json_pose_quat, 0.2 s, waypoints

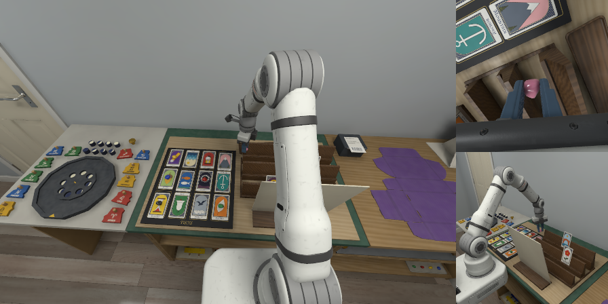R 609 69 159, 0 -1 -100, 93 -38 0, 20. Base. Head 0 48. Camera 2 150 803, 67 0 -74, 0 -100 0
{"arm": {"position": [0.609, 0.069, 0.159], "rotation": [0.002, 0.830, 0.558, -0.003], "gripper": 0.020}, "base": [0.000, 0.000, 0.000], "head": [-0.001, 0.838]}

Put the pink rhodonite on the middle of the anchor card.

{"arm": {"position": [0.573, 0.109, 0.124], "rotation": [-0.002, 0.786, 0.619, -0.004], "gripper": 0.011}, "head": [0.001, 0.836]}
